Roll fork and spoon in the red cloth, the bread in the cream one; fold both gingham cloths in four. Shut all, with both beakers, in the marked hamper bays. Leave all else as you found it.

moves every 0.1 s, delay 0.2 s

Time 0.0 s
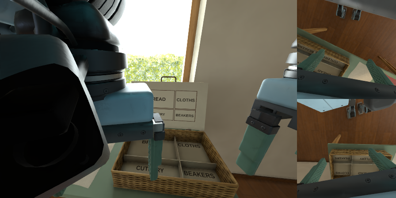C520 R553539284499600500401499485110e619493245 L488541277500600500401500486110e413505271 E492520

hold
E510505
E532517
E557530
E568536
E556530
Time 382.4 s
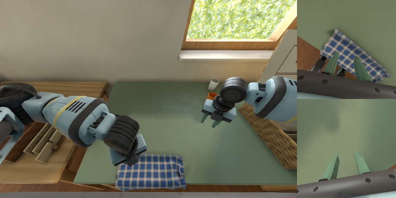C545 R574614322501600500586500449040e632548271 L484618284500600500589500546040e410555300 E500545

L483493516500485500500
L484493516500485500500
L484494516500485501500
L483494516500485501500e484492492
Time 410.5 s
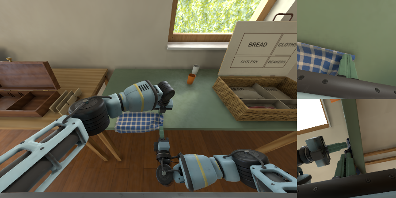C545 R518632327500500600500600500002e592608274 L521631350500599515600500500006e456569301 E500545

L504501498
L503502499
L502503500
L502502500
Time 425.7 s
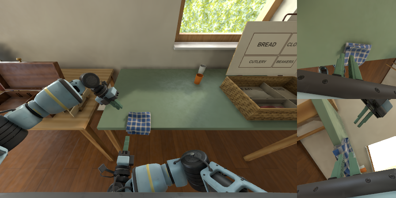C545 R472633312499500600515401500013e545611274 L461615349548588500588452500011e390573285 E500545

hold
hold
hold
hold
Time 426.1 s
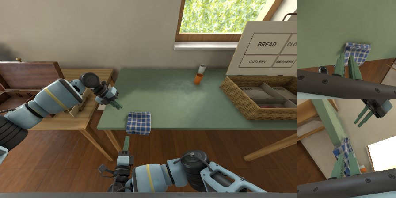C545 R472633312499500600515401500013e545611274 L461615349548588500588452500011e390573285 E500545

R500501500500500504527 L499498499500499500500
R501501500500500508500 L498496499500498501500
R502501500500500512500 L497494499500496502500
R503500500500500516500e503502499 L497492498499496503500
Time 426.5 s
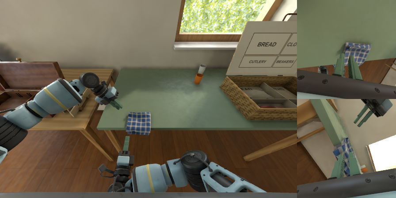C545 R472633312499500600519402500013e545611273 L460615348548588501588452501011e390573285 E500545

R503501500500500518500 L496492497499496503500
R502501500500500517500 L495492498500496503500
R502501500500500517500e506509490 L495492498500496503500
R502501500500500517500e507511486 L496491498499496503500
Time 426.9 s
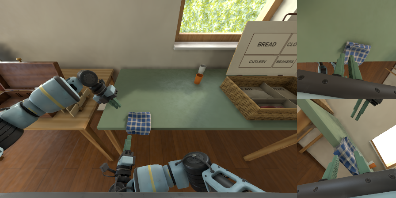C545 R473633312499500600541409501040e547613272 L459612348544590503590456507011e389571285 E500545

R503501500500500517500 L496492498499496503500
R503501500501500517500 L495492498500495503500
R502501499501500517500 L495492498500495503500
R502501500500500517500 L496491498500496503500
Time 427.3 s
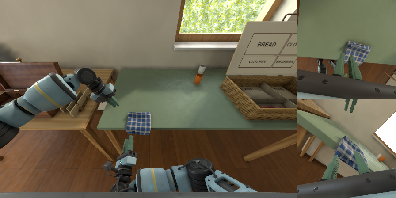C545 R474634312499500600563422501040e549616268 L457608347539592505591460513011e387569285 E500545

R503501500500500517500 L496492498499496503500
R503501500500500517524 L496492497499496503500
R502501500500500517500 L496492498499496503500
R502501500500500517500 L496491498500496503500
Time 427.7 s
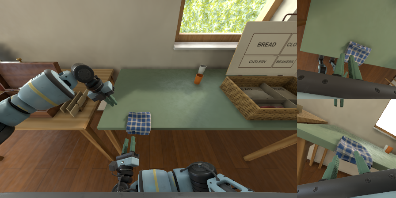C545 R475635312499500600581441501040e551618266 L455605346535593507591465519011e386567284 E500545

R503501499500500517500 L496492498500496503500
R503501500500500517500 L495492498500496503500
R503501500500501517500 L495491498499496503500
R503501500500501517500 L496491498499496502500
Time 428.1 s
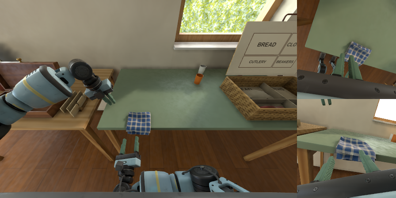C545 R476635312499500600593464501064e553620264 L453601345530595509592469525011e385564284 E500545

R503501500500500517500 L496492497500496502500
R503502500500500517500e504502499 L496492496500495503500
R503501500500500517500 L496493495500495503500
R503501500500500517500 L496495493501496502500
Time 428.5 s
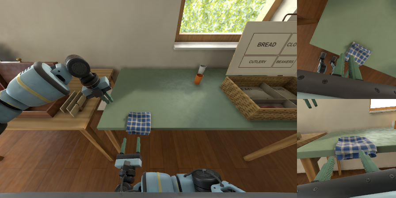C545 R478635312499500600599485501064e554621261 L451598344527596510591472530011e385562284 E500545

R503501500500500518500 L496496491502496501500
R503501499501500517500 L497496490501495501500e492493494
R503501500501500517500 L497495491501495502500e494494495
R503502500500500517500 L497495491501496502500e495496496
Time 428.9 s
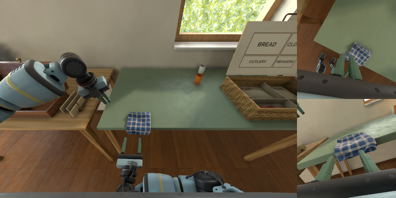C545 R479636312499500600599512501064e556622260 L450595341523597513590474536011e382561282 E500545

R503502500500500517500 L497496491501496502500
R503501500500500517500 L496496491502496502500
R503500501500500517500 L496494491502495502500
R503501501500500517500 L496495491501495502500
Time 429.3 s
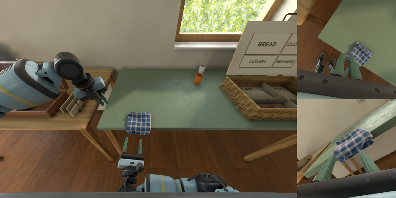C545 R480636312499500600592540501064e557623258 L448593336519597516587476542011e380559280 E500545

R503502501500500517500 L497496491501496501500
R503502501500500517500e502500498 L497496491501496501500
R502501501500500517500 L497495491501495502500
R502501501500500517500 L497495491502495502500
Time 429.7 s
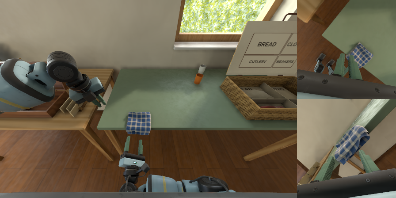C545 R481637312499500600581559501064e559625256 L447591333515597520585477547011e378558278 E500545

R502502501500500517500 L497496491502496502500
R502501501500500517500 L496495491501496502500
R503501501500500517500 L496495491501495502500
R503501502500500517500 L496495491501495501500
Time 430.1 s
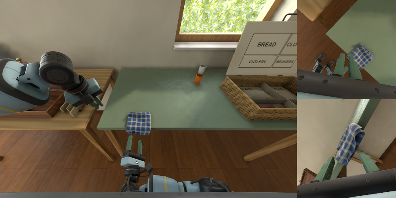C545 R482638313499500600563578501064e560625255 L445589329511597523582478552011e376557276 E500545

R502501501500500517500 L497495491501495501500
R502501501500500517500e502501499 L497495491502496502500
R503502501500500517500 L497496491502496502500
R503501502500500517500 L496496491501495502500
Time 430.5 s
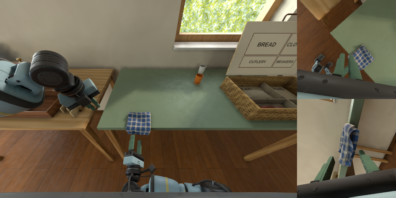C545 R483638313499500600541591501064e561626253 L443587325507596525579479558011e374555275 E500545

R502501501500500517500 L496495491501495502500
R502501501500500517500 L496495491501496502500
R502501501500500514500 L497496492501497501500
R502501501500500510500 L498497494501497501500
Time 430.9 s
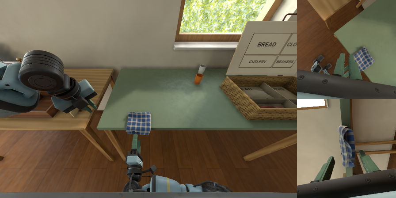C545 R484639314499500600513599500064e561626252 L442585321502596528575480563011e373554274 E500545

R501501500500500505500
L500500499
hold
hold
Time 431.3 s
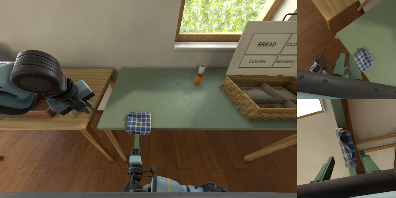C545 R485639314499500600500600500064e562627251 L441584319500596530573480565011e373553273 E500545

R499500504
R499499509
R500499515e498496510
R500500518e498495512
R500500519
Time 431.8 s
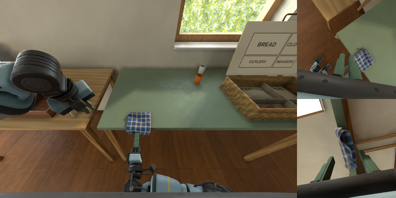C545 R485639317499500600500600500064e562627251 L441584319500596530573480565011e373553273 E500545

R500500518
R500499516
R500499511
R500500506
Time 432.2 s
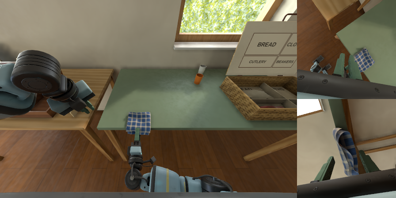C545 R485639325499500600500600500064e561625256 L441584319500596529573480565011e373553273 E500545

hold
R500500500500501500500
hold
hold
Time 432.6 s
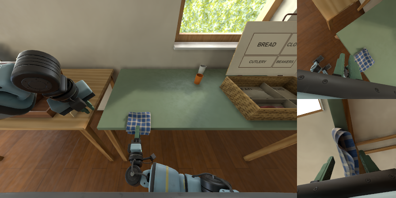C545 R485639327499500600500600500064e560624257 L441584319500596529573480565011e373553273 E500545

R501497500500499501496
R501494500
R501493500
R500494499499500500494
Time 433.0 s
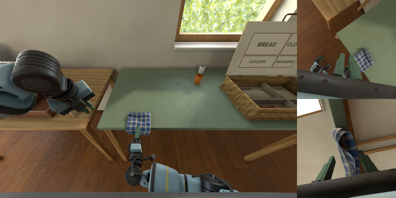C545 R485638327499500600499600500060e560624257 L441584319500596529573480565011e373553273 E500545

R500495497
R500497496500500500492
R500498495
R500498496500500500493
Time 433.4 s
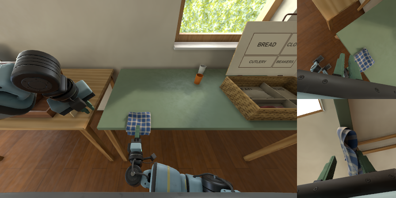C545 R485635326499501600499600499047e561624257 L441584319500596529573480565011e373553273 E500545

R500497498
R500497500500500500495
R500497502
R500498504500500500496
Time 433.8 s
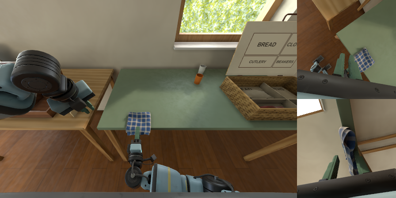C545 R485634325499501600499600499034e562624256 L441584319500596529573480565011e373553273 E500545

R500499504
R500499503
hold
hold
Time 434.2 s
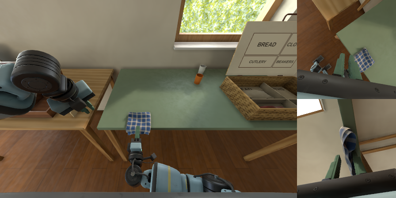C545 R485634326499501600499600499030e562624257 L441584319500596529573480565011e373553273 E500545

hold
R499498500501500499494
R499496501501500499489
R499495502
R500496503500500500497
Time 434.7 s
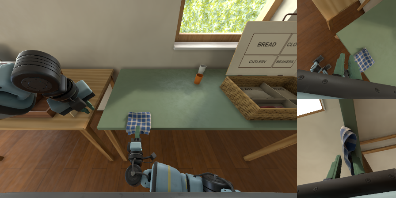C545 R485633326499500600500600500020e562624257 L441584319500596529573480565011e373553273 E500545

R500498505
R500500506500500500492
R500502505500500500492
R500503503500500500494
